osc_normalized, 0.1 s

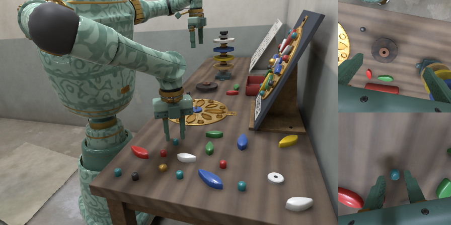R 449 -190 31, 0 0 -100, 86 50 0, 34. L 353 359 221, 1 0 -100, 0 100 0, 110. Base. Camera 709 -757 388, -40 82 -41, 91 40 -8

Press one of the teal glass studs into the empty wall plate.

[0.003, 0.000, -0.019, 0.000, 0.000, 0.000, 0.37, 0.000, 0.000, 0.000, 0.000, 0.000, 0.000, -1.00, 0.000, 0.000, 0.000]
